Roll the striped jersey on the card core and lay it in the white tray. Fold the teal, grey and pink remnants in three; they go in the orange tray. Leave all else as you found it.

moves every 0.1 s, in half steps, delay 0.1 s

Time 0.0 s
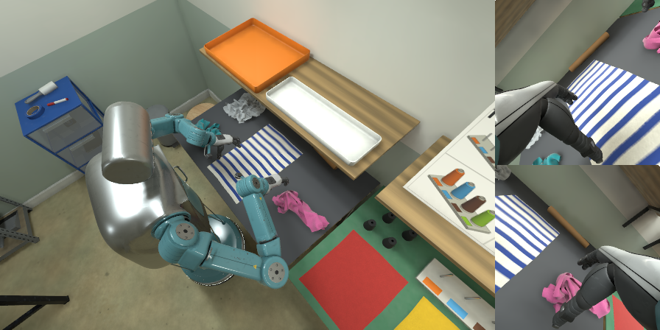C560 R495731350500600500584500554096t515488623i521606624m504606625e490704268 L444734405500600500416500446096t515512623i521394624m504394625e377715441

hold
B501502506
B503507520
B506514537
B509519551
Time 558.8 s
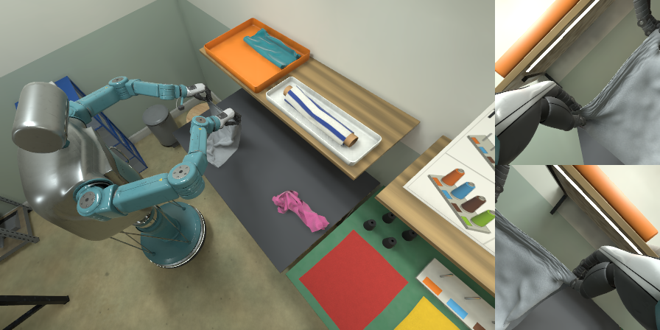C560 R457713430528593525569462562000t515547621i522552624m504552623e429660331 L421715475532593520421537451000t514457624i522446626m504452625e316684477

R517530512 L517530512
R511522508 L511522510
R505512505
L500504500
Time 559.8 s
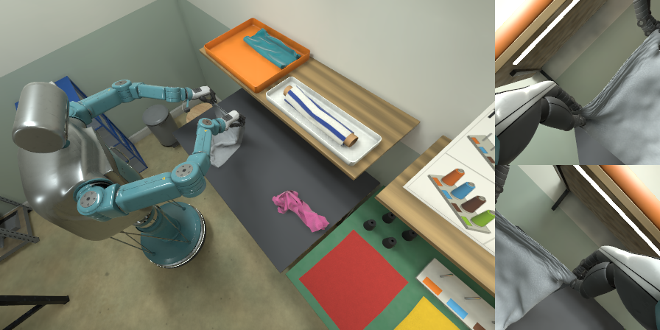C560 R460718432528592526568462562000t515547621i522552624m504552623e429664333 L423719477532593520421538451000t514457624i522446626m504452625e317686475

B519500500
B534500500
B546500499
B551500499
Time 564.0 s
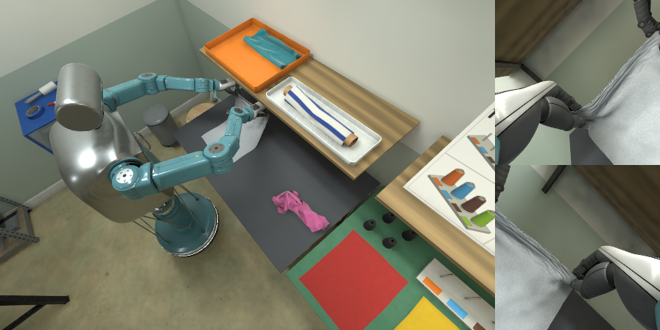C560 R490730454528593525569462562000t515547621i522552624m504552623e450673358 L454731499532593520421537451000t514457624i522446626m504452625e347691488

R513542508e491520525 L515542510
R513542508e489520523 L513540510
R511536506 L511536508
R508526503 L508528503
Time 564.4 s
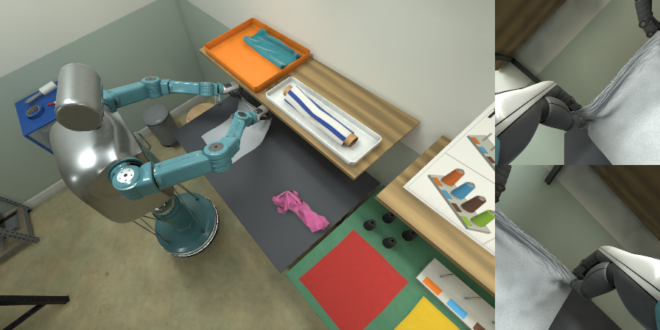C560 R493739456528593525569462562000t515547621i522552624m504552623e447678362 L457740501532593519421537451000t514457624i522446626m504452625e350694484

R504516501 L504516503
R493506493 L495506495
R482496485 L483498488e486500512
R473492478 L474496480e478500517
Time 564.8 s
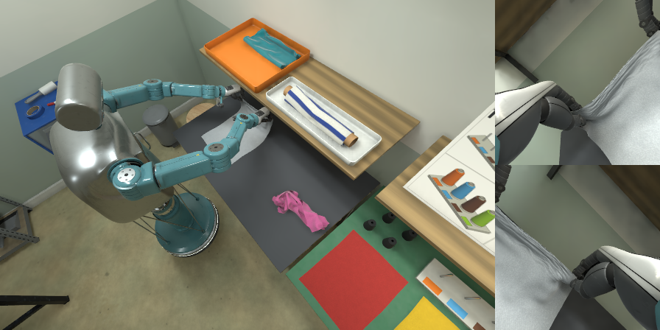C560 R493742455528593525569462562000t515547621i522552624m504552623e448679361 L457743501532593519421538451000t514457624i522446626m504452625e349695484

R467490475 L469494478
R467494473 L467500475
R469498476 L470500480
R469502478500500502500 L472502480
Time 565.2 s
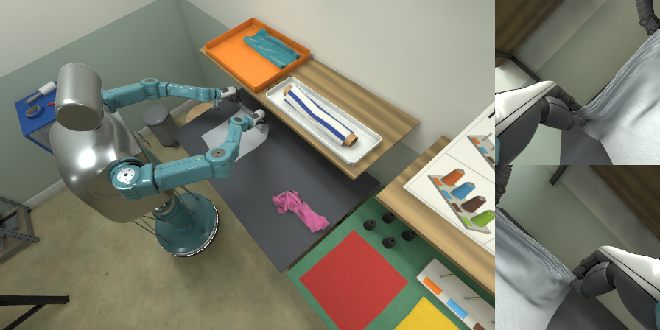C560 R486740450529592526569462562000t515547621i522552624m504552623e450678354 L451742496532593520421538451000t514457624i522446626m504452625e343697487

R469502478 L472502480
R471504476 L472502482
R471504478e504496482 L472504480
R470506480 L472506482
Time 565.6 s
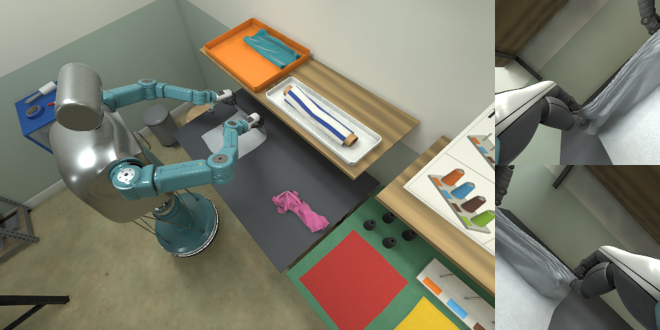C560 R480741445528593526569462562000t515547621i522553624m504552623e451678349 L445742492532593520421538451000t514457624i522446626m504452625e338699489

R472508480 L476506483
R474514480500500498500 L476512483500498500500
R476518483 L478518483502500498500e483510504
R476524483502500498500 L478524485502500498500
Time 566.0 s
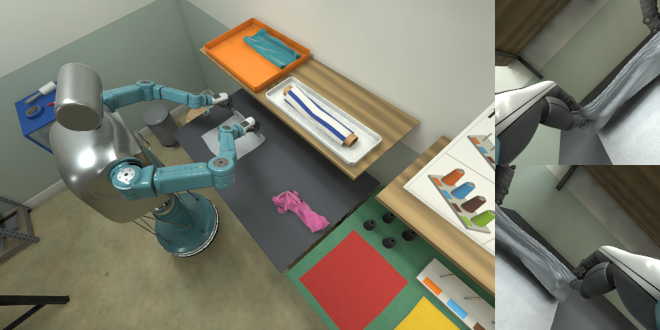C560 R474743441529592526568461562000t515547621i522553624m504552623e452680345 L440744488532592520422538451000t514457624i522446626m504452625e335701489

R478528483502500498500 L478526485502500498500
R480530485 L480526485
R480530485502500498500 L482526487500500498500
R482530485e497516496 L483526488501500496500
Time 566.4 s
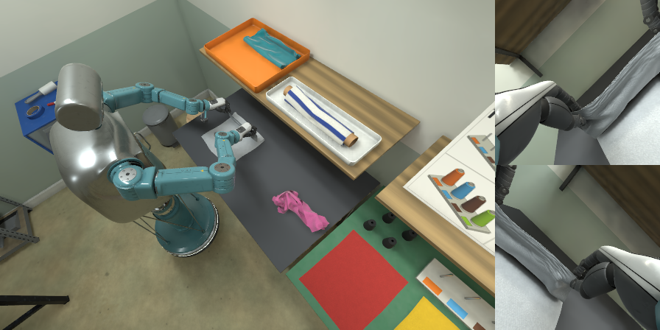C560 R469749437530592527568460561000t515547621i522552624m504552623e451685343 L435750484534592521422540452000t514457624i522446626m504452625e331705488

R482530487 L483528488
R483530490500500498500 L485528490
R485532490 L485530492502500500500
R487530490 L487528492502500498500
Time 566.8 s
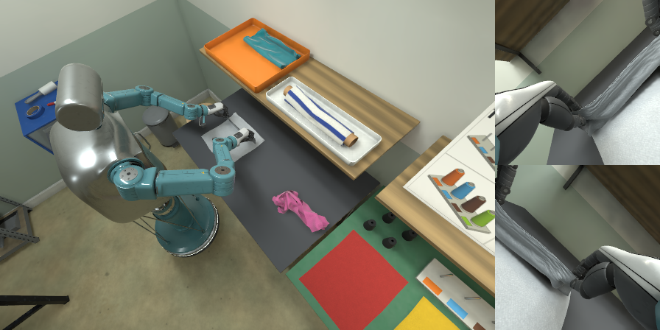C560 R466755435531591528568458561000t515547621i522552624m504552623e450689343 L432755482535591522423541452000t514457624i522446626m504452625e329708487

R489528492502500500500 L491526493
R493522495 L495520495
R495516495 L494516497
R498508498 L496508497
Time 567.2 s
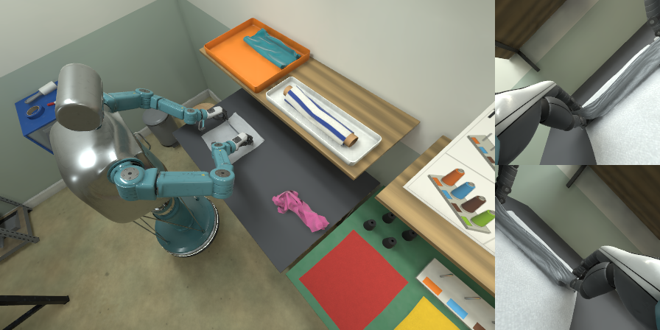C560 R464760433531591528568458560000t515547621i522553624m504552623e448693342 L430760481536591522423542452000t514457624i522446626m504452625e327711485

hold
hold
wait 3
R498500498 Le502494502
L498500500
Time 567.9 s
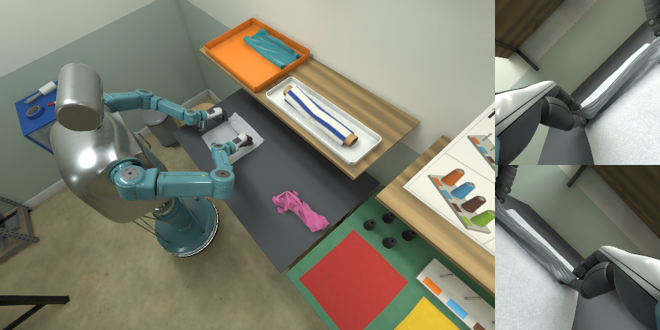C560 R463761433531591528568458560000t515547621i522552624m504552623e448693342 L430761480536591522423542452000t514457624i522446626m504452625e327711485

L498500500
hold
hold
hold
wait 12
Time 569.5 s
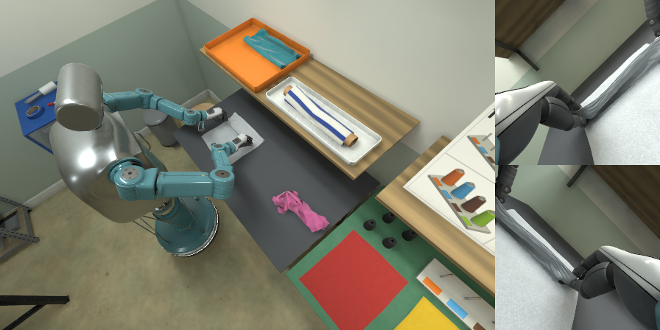C560 R463761433531591528568458560000t515547621i522553624m504552623e448693342 L430761480536591522423542452000t514457624i522446626m504452625e327710485

R497500496491500509500 L496502499494500511500
R493500491481500518500t504525486e511468508 L492504497487500522500t506465481
R491500491481500522500t503517492i498487494m501497498 L489502494487500524500t504474487i498519491m501506495
R489500490483500520500t501502500i499497499m500502501 L487502494487500522500t502488496i499510496m501501498
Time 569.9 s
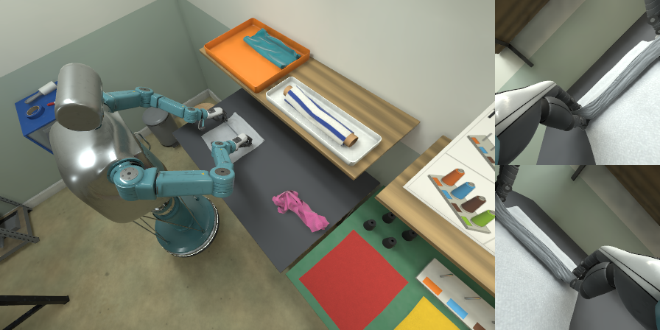C560 R462761431522596519571471564000t516547621i523553624m504552623e450688343 L428762479525596516419529449000t514457624i521446626m504452625e329708487

R489502490486500516500t500485503i499510501m500511502 L487502492489500519500t502506500i500497499m500491500
R491502491490500513500t499480503i498513501m500513502 L489500494492500513500t502514500i501490499m500485500
R493502495495500507500t499479502i498513500m500512501 L493502495495500507500t501518499i499486498m500482499
R496500497t499490501i499506501m500505501 Lt500513500i500489500m500488500
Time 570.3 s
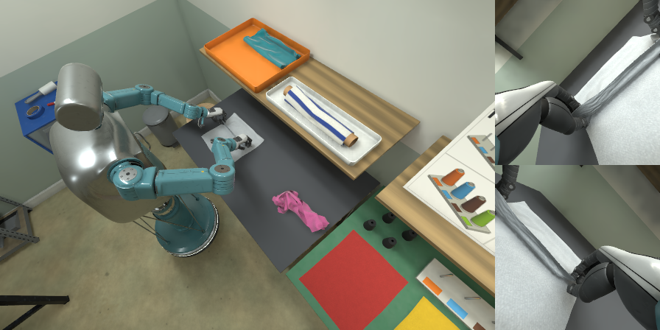C560 R459762429513598512573482566020t515529624i521565625m504565625e451686343 L425762478515598510416518448015t516468624i521438625m504438625e330706488

Rt500498500i500501500m500501500 Lt500505500i500496500m500496500
R500500500t500502500 Lt500500501i500501501
Lt500498500i500502500m500502500
hold
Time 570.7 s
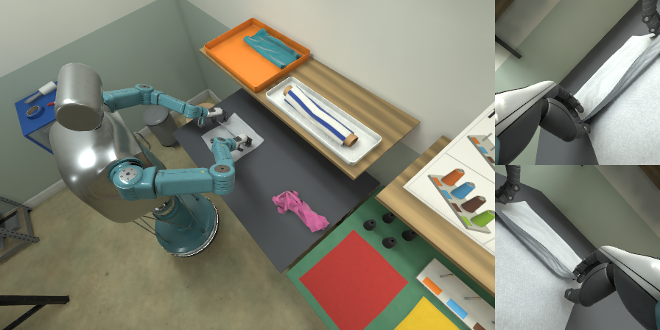C560 R459762429513598512573482566023t515528624i521566625m504566625e451686343 L425762478515598509416518448022t515472624i521435625m504434625e330706488

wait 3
R496500497 L495500495
R491498493498500500500 L489500492500498502500
R485498488498502502500 L483498490
R483498488t500499500i500501500m500501500 L482498485500498502500t500501500i500499500m500499500
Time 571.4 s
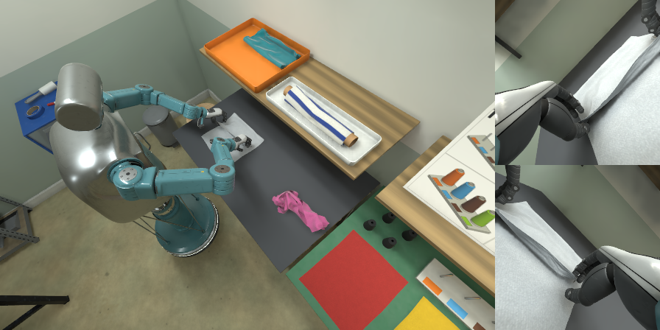C560 R458762428513599511573483566023t515528624i521566625m504566625e451686343 L424762477514599509417517447022t515472624i521435625m504434625e329706488

R482496485498502502500 L480496483498498502500e493498505
R482492485498504502500 L482492483498498502500
R484486486e505488495 L484484486500498502500
R483482488500502502500 L484480484500496502500
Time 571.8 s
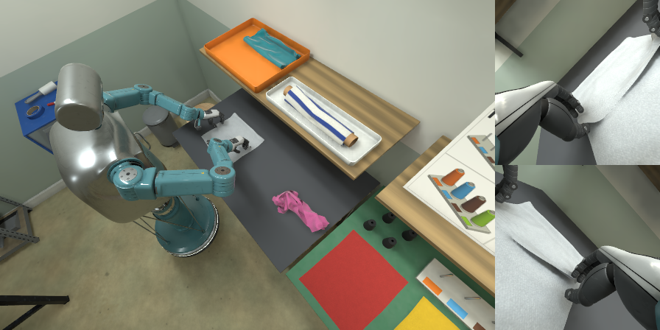C560 R454760425512599510575485564024t515527624i521566625m504567625e451685341 L420761473513599509417516446024t515472624i521434625m504434625e328706489

R483476488498504502500 L486476484
R485474488 L486474484498498502500
R486476486498502502500 L486474486498498502500
R484480486498502502500 L484478486500496502500
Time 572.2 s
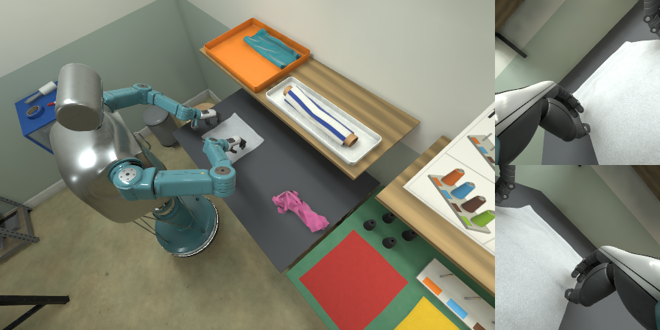C560 R451755422512599509576486563024t515527624i521566625m504567625e452682339 L417755470512599508418514444024t515472624i521434625m504434625e327705490

R482482485498502502500 L484482484499496504500
R482482485500502502500 L482484481
R482484483499504504500 L482484481498498502500
R480486483497504504500 L480486481497498504500
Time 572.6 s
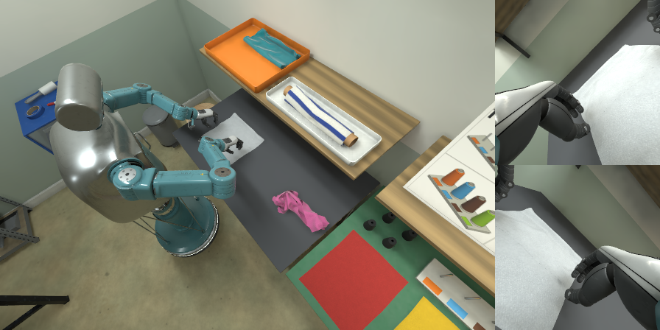C560 R447751419510599508578487562024t515527624i521566625m504567625e453681337 L413752466510599508419513442024t515472624i521434625m504434625e327705490

R478486483e503488496 L480488481497498504500e502494502
R478488483498502502500 L480488481
R480490483 L480488481500498502500
R482492483497502504500 L480492483499498504500
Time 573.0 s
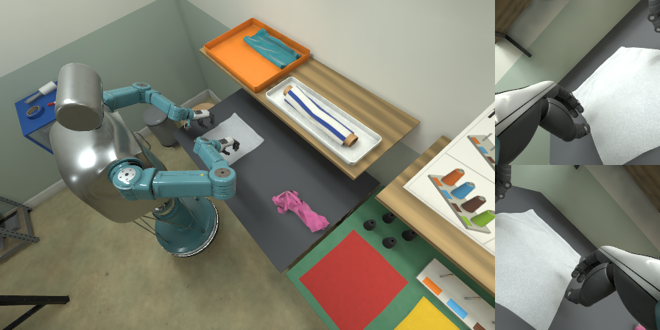C560 R443749415509599506579489560024t515527624i521566625m504567625e453680336 L409749462509599506420511441024t515472624i521434625m504434625e327704490

R486494486 L486494486
R489496490 L491496491498500502500
L495498493
hold
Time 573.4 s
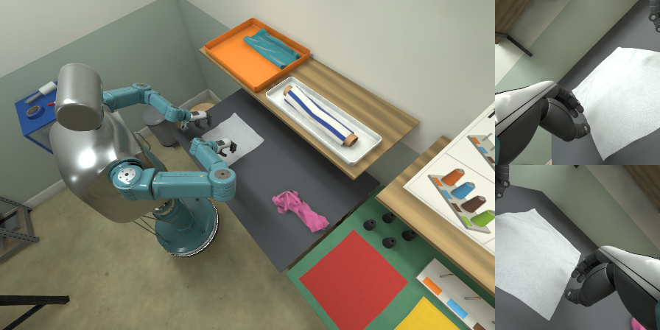C560 R440747412507600505580491560024t515527624i521566625m504567625e453679335 L406747459507600505420509441024t515472624i521434625m504434625e327705490

R500500500
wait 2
R503500504t500494500i500506500m500506500 L504500503t500506500i500494500m500494500
R505500509t500489500i500511500m500511500 L510500503t500512500i500488500m500488500
R508500515498500502500t500484500i500516500m500516500 L514500504t500516500i500484500m500484500
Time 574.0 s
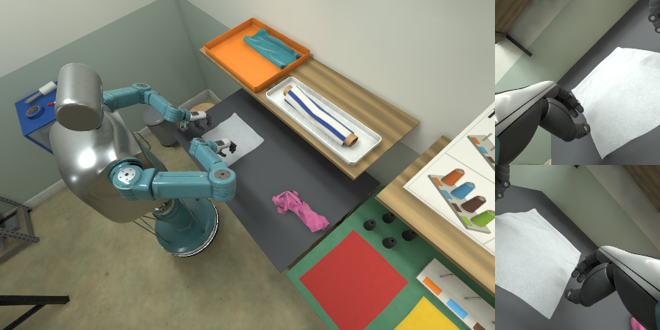C560 R440747413507600505580491560030t515524624i521569625m504570625e453679335 L406748459507600505420509440029t515475624i521431625m504430625e327705490

R509500519t500483500i500517500m500517500 L518502504500498502500t500516500i500484500m500485500
R511502522 L521502507m500490500
R513504522 L523502507
R513504520500500502500 L521504507
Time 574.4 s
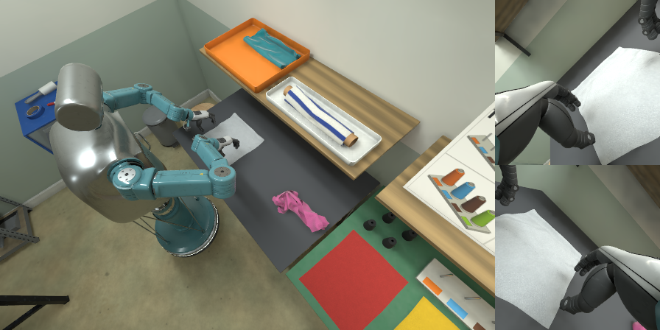C560 R442748417506600504580492560066t515507625i521588625m504588625e453679338 L410748460506600505421508440064t515492624i521413625m504414625e330705489

R511504520 L521504507498500500500
R511506520e500496518 L519506507498500502500
R511508520 L519506507
R511506520500500502500 L520506505
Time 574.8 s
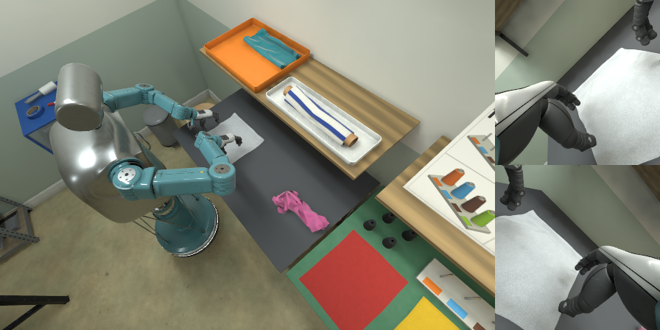C560 R445749421506600504580493560068t515505624i521589625m504589625e453679342 L414749462505600504421506440065t515493624i521413625m504413625e333705488

R510508517 L518508504
R510508517 L516510504500500502500e510494497
R510508517498500500500 L516510504
R508510515498500502500 L516508504
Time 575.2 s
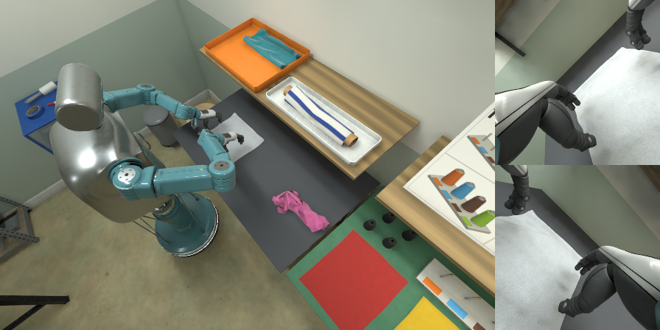C560 R447751425505600503580494560068t515505624i521589625m504589625e452680345 L418751463504600504420506440066t515493624i521413625m504413625e335704487

R506510513 L514510504498500500500
R508510513 L514510504
R506512513 L514512504498500502500
R505512511500500502500 L512510502
